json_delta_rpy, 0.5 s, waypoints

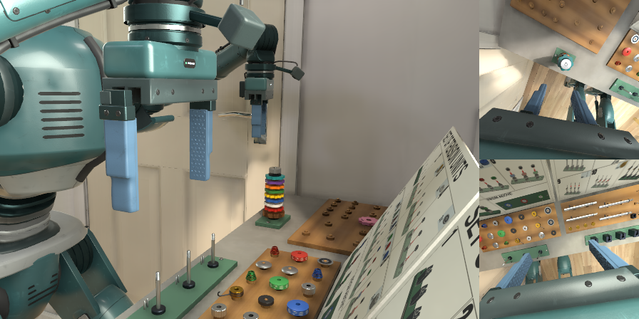R 379 -174 235, 0 0 -100, 0 -100 0, 110. L 248 394 216, 0 0 -100, 19 -98 0, 48. Base. Camera 589 -485 326, -40 90 -19, 91 41 2

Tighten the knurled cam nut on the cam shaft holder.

{"right": {"position": {"x": -0.1, "y": 0.1, "z": 0.2}}, "left": {"position": {"x": -25.7, "y": -0.1, "z": 14.4}, "rotation": {"roll": -0.1, "pitch": 0.3, "yaw": 0.0}}, "base": {"forward": -0.2, "left": 0.0, "turn_left": 0.0}}
